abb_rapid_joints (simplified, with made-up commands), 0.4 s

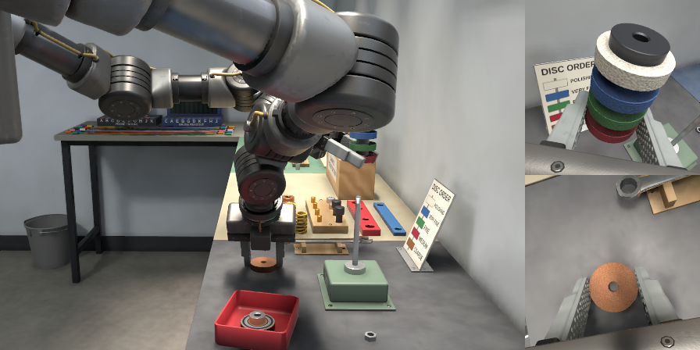R joints 72 4 -109 82 -38 -24 -78, 536 74 17, 29 40 -87, 82 -57 1, 45. L joints 58 18 -51 61 -45 8 -139, 716 26 190, 37 -85 -38, -92 -40 0, 46. Torso joints 712. Base. Camera 69 -689 384, 50 83 -23, 86 -52 1
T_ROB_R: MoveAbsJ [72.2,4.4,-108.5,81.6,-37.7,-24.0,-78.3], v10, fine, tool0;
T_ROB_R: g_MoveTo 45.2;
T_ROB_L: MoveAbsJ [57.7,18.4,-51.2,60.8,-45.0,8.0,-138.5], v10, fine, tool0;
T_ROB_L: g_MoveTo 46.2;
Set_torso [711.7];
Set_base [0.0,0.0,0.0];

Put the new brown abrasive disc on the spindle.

T_ROB_R: MoveAbsJ [72.8,4.5,-108.4,82.4,-38.2,-24.1,-77.6], v10, fine, tool0;
T_ROB_R: g_MoveTo 35.2;
T_ROB_L: MoveAbsJ [57.7,18.4,-51.2,61.0,-45.0,8.0,-138.5], v10, fine, tool0;
T_ROB_L: g_MoveTo 36.4;
